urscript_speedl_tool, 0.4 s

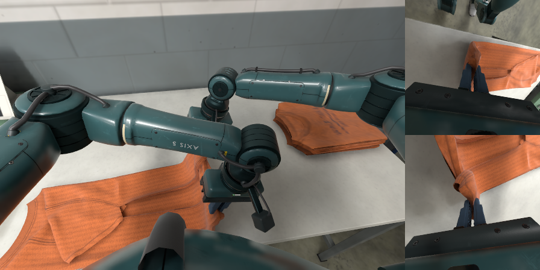R -9 427 373, -28 96 -4, -95 -28 -14, 7. L 31 428 183, -26 96 -4, -95 -27 -14, 7. Base. Head -9 46. Camera 1372, 0 72 70, 100 0 0

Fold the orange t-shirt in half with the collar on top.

speedl(in_tool([0.003, 0.097, -0.054, 0.05, 0.01, 0.00]), a=5) # right
rq_move(242) # right
speedl(in_tool([0.003, 0.095, -0.054, 0.04, 0.00, 0.01]), a=5) # left
rq_move(240) # left
set_base([0.000, 0.000, 0.000])
set_head([0.00, 0.00])
